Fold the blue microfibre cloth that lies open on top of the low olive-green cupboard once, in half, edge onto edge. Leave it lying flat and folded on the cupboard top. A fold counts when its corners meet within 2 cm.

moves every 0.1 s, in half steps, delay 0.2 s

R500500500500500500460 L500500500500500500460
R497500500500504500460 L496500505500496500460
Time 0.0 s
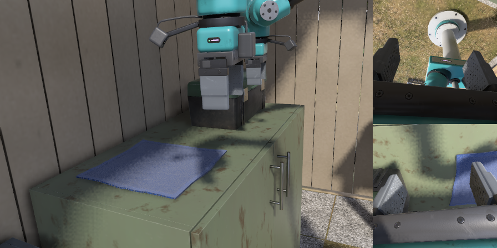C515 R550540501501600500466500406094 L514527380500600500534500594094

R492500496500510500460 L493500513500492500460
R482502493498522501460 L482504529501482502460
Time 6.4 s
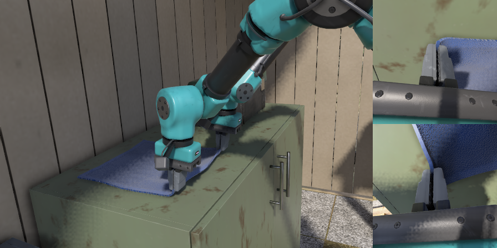C515 R522588489492600504412491547003 L490587427492600504412491546003

R552484473 L553484474
R555470470 L555470473
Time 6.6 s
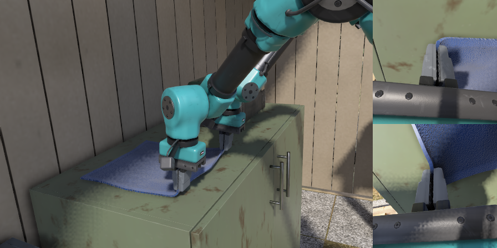C515 R526587487492600504412491547003 L494586425492600504412491546003

R537448479501500502500 L537448482501500502500
R514432495502500503500 L514432495502500503500
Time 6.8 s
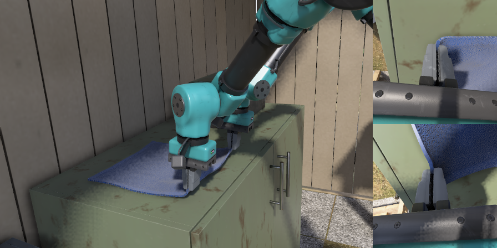C515 R532584484492600504412491546003 L501583422491600504412490546003

R485428509505500509500 L485430509506500508500
R460438523507500512500 L460438523507502512500
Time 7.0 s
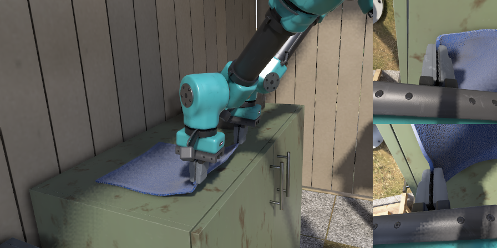C515 R533575483490599506412488546003 L502574422489599506412488546003

R443450531508500514500 L443450531507500515500
R435462537509502515500 L436462534507500515500
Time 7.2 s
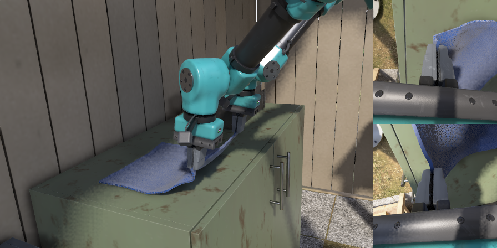C515 R528568486485598508413483546003 L497567425484598509413482546003

R429474539509502515500 L430474536509500515500
R428484540507500515500 L426484539508500514500
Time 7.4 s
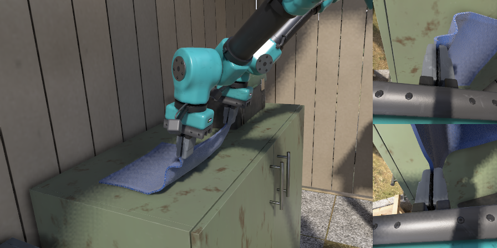C515 R523565489481597511414478546003 L491565428480597510414478546003

R426494542507500515500 L425496540507500512500
R426500542507500512500 L426502539507500512500
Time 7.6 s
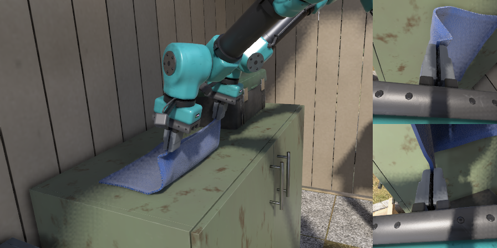C515 R513563494474596514416471545003 L481563433475596514415471545003

R426510542507500510500 L425510537506500511500
R429518539506500508500 L430518536505500509500
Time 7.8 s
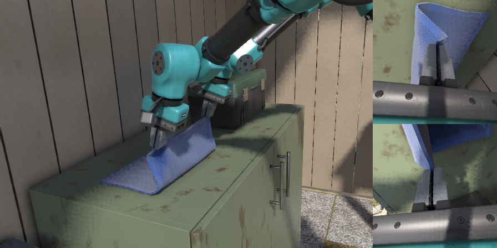C515 R505564499471594516417467545003 L473563437471594516417467544003

R435524537502500506500 L436526534
R446528531501500504500 L444528528501500504500
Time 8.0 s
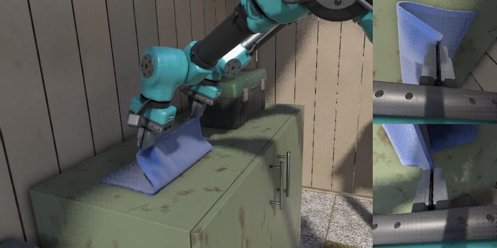C515 R497566503468593517418464544003 L466565441468593517418464544003

R455528524 L454528523
R468526517 L467526516
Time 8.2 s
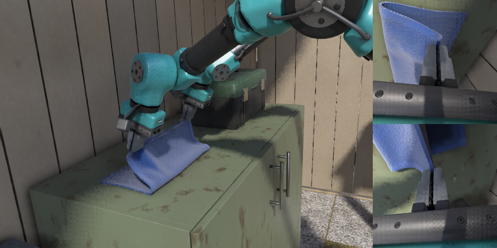C515 R493568506467593517418463544003 L461568444468593517418463544003

R480518513 L480518510501500502500
R488512507 L488512507
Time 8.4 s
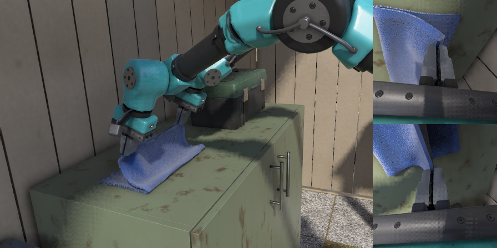C515 R489571508467593517418463544003 L457571445468593517418463544003

R495504504
hold
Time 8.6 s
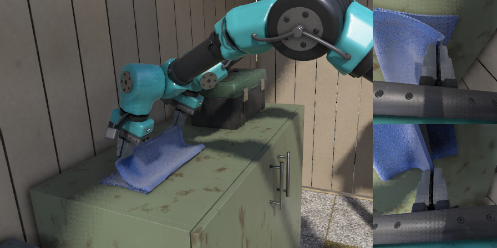C515 R488573508467593517418463544003 L456572446467593518418463544003

hold
hold
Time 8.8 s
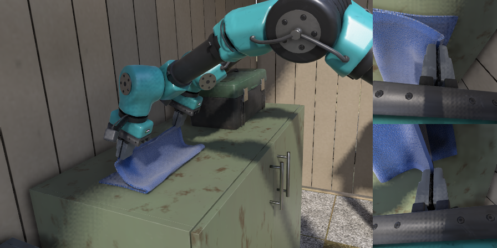C515 R487573509467593517418463544003 L456572446467593518418463544003

R486506508 L485508507
R469516516 L471518515
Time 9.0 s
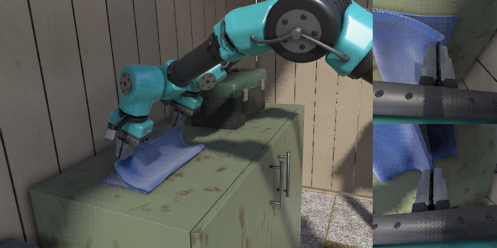C515 R487573509467593517418463544003 L456572446467593518418463544003

R457532523502500499500 L460532520
R454538525 L456538521
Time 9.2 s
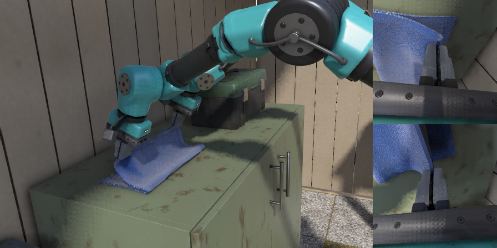C515 R483575511467593517418463544003 L452575449467593518418463544003

R454550525 L457550523
R461552522501500502500 L463552521
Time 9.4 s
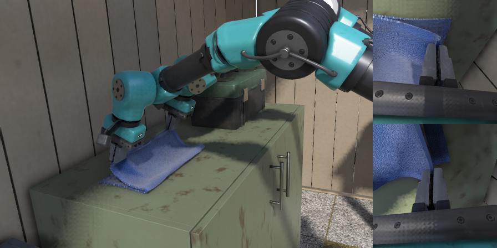C515 R479579513468593518418463544003 L448578450467593518418463544003

R474544515 L473542514
R483530511 L483530508
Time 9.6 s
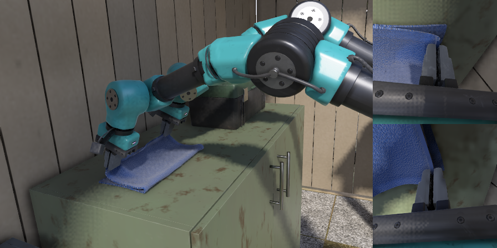C515 R475585515467593518418463544003 L444584453467593518418463544003

R489514506 L491512505
R494500505501500502529 L492500503498500501529
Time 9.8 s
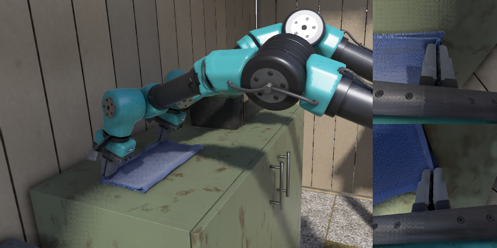C515 R473588516467593518418463544003 L442587454467593518418463544003

R492488506 L491490505
R490484507500500500500 L491486505
